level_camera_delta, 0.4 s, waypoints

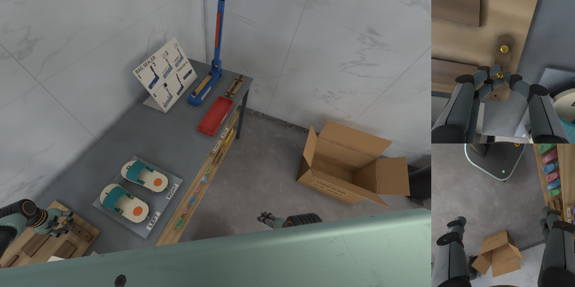R 223 722 74, -1 100 6, -63 -5 77, 126, tips 0 -75 146, 12 74 147, -12 74 147. L -619 816 114, -1 100 0, 33 0 94, 0, tips 0 8 145, 12 -12 147, -12 -5 146. Base. Camera 1678, 0 84 54, 100 0 0

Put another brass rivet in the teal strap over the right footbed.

R500500500i500500500m500500500 L563433539500500500500t500492496i500510496m500503499 B500500500
